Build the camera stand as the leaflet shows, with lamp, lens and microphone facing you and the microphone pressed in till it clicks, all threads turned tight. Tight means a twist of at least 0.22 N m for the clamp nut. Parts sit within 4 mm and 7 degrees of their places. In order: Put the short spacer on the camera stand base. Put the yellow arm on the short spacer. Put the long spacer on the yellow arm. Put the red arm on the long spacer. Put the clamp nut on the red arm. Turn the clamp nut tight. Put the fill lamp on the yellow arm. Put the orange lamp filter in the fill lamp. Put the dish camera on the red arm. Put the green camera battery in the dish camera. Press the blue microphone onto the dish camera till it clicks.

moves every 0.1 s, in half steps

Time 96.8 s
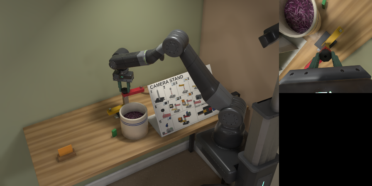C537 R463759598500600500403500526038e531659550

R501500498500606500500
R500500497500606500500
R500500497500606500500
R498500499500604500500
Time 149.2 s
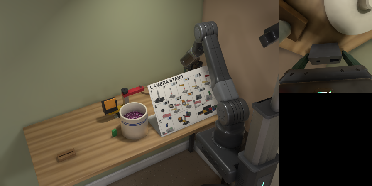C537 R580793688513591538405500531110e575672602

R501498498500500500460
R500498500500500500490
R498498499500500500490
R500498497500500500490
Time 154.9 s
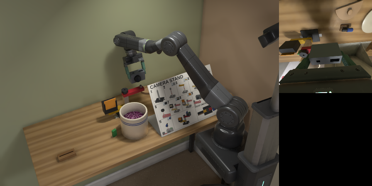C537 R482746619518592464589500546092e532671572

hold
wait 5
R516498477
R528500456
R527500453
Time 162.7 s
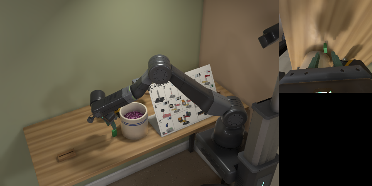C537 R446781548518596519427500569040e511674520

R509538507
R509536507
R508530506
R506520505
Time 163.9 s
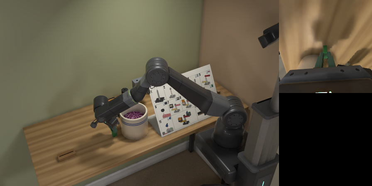C537 R447791549517597519426500567013e508678522

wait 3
R502472501502502501500
R499444507500502503500
R497422526499502507500
R494414543498506512500
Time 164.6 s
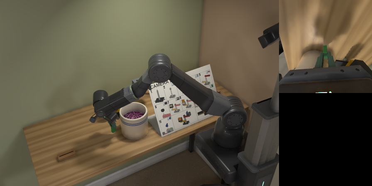C537 R447783551516597519427499568013e513672523

R498410554500508513500
R505412558500508513500
R517418562500508510500
R530424565501508508500
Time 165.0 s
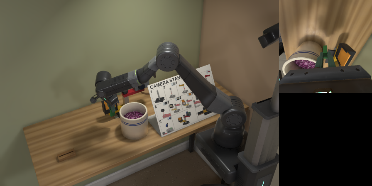C537 R448762565507598517432492573013e522663529

R543430565501508506500
R553434565501510506500
R559438564500510503500
R560438563500510500500
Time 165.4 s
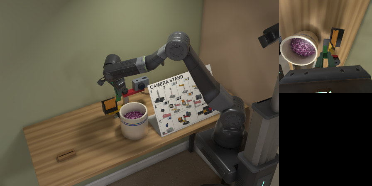C537 R458748579504598517437489577013e533653535

R561440564501510498500
R564444564501510496500
R569448565499510494500
R570452566499512494500
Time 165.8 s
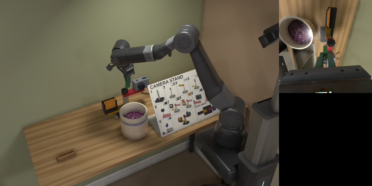C537 R472736593508598516443491582013e542648540

R573464568499514492500
R575478570497514488500
R570492563498512486500
R561502551498510486500
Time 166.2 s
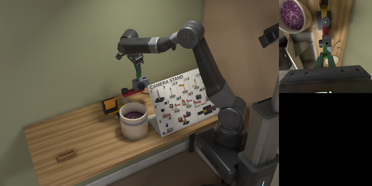C537 R487731608517598513451497587013e547647546

R542512534499508489500
R525516520499506494500
R512512507
R506502499500500500500
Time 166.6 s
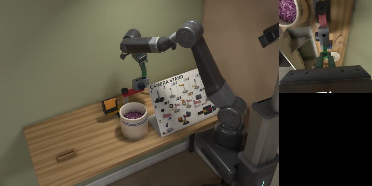C537 R493734613523597512455500589013e546648550

hold
hold
hold
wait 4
R503504500
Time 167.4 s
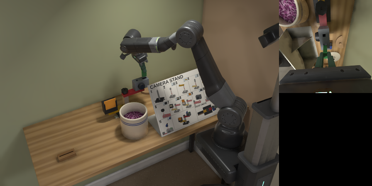C537 R493734613523597512454500589013e546648550

R503512500
R504514498498502499500
R504510498
R503508500500500500500
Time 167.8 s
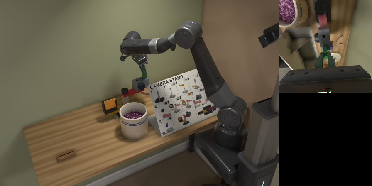C537 R493737613523597511455501589013e545649551

R504508498
R504504498
hold
hold
R503516500
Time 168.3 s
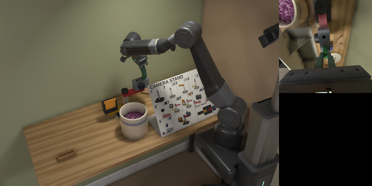C537 R493739613523597511455501589013e545650551

R503532500
R504532498
R504522498
R504510498
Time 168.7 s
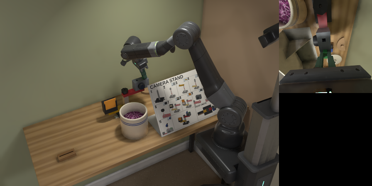C537 R493745613523597511455501589013e543651552

hold
hold
R503500500500500500515
hold
hold
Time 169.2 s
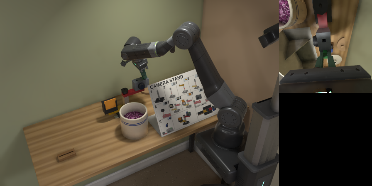C537 R493745613523597511455501589014e543651552

hold
hold
hold
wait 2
R498474496500502503540
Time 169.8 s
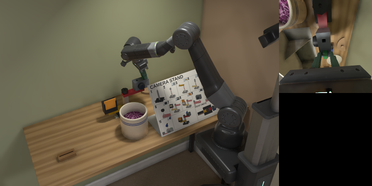C537 R493745613523597511455501589028e543651552

R495452496502504504540
R506458502504512508540
R518478509503522512540
R530496516503530515540
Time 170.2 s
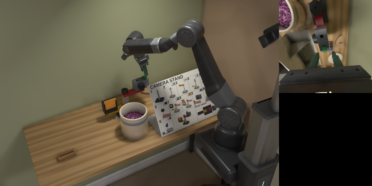C537 R494738614519598511464497593043e547648551

R538504520505532517540
R542508521503534515526
R544512522503536512500
R541516522503536512500
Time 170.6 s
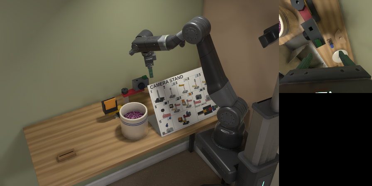C537 R503741620510599509493491599090e554645552

R537520524501536511500
R533524526501536508500
R529530525499536507500
R521532525498536506500
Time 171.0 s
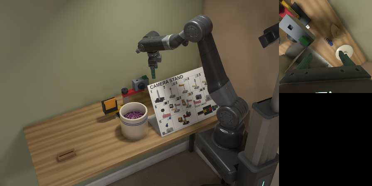C537 R509747625505600507521492597090e556645556

R514534524499536504500
R510536523498538503500
R506538518496538502500
R504538518494536501500
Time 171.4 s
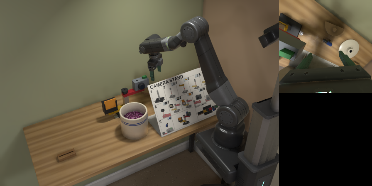C537 R511755630505600503548495588090e553649562

R502540517494536501500
R503540515494536498500
R503538515492534497500
R504538514490534497500
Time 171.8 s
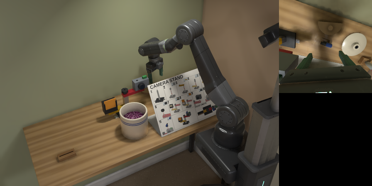C537 R511764634507600496569498572090e549656569

R503540512488534496500
R503538512488534493500
R504536511488534493500
R504534508488530493500
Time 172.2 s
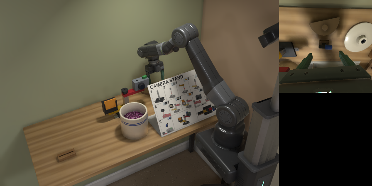C537 R511773637509598484585500552090e545664578

R505534504488528493500
R504534501489520494500
R505530497494512498500
R504518495498506499500
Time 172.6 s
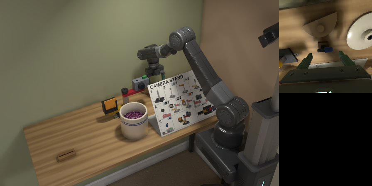C537 R512780637510597477592500540090e543670584

hold
hold
hold
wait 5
R504516495
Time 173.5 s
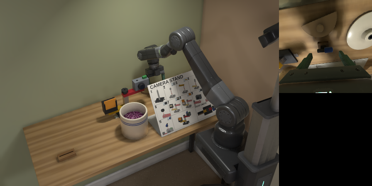C537 R512781637511597477592500540090e542671584

R505534491499498502500
R504542488
R506540489
R506532489
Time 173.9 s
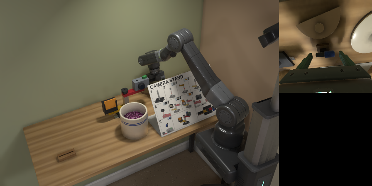C537 R512790635510597476591500541090e541674585

R503522492
R504512495
hold
hold
R501498498500500500460
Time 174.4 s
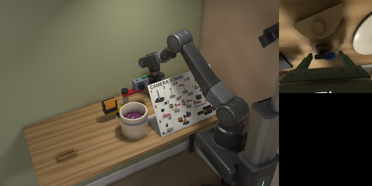C537 R513792634510597476591500541090e540675586

R501498498500500500460
R501498498500500500460
R503498500500500500460
R503498500500500500490
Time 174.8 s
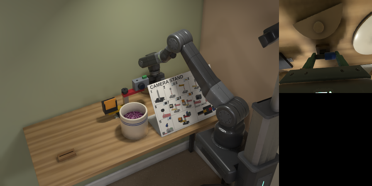C537 R513792634511597476591500541064e540675586

R501498498500500500490
R501498498500500500490
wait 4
R501480498
R501460498502502501500
R494440498506510505500
